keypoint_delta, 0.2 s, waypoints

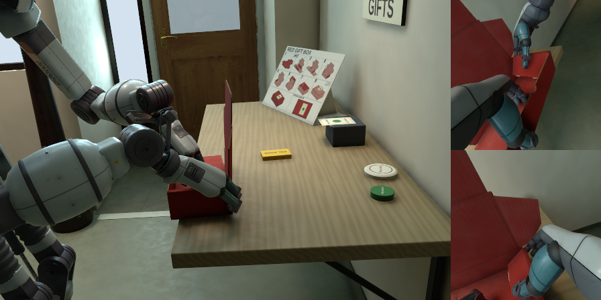R -54 457 886, 14 74 65, 87 23 -44, 78, tips 23 7 153, 30 106 155, 5 105 154. L -155 489 1044, -7 100 6, -79 -9 60, 80, tips 21 -8 153, 30 -106 155, 6 -112 154. Base. Camera 517, -2 36 93, 100 7 0

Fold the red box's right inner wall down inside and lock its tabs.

R492492512511524487509518456t495496499i500501500m500503500 L505525500493489503469503523t499498500i500496500m500512502 B500500500
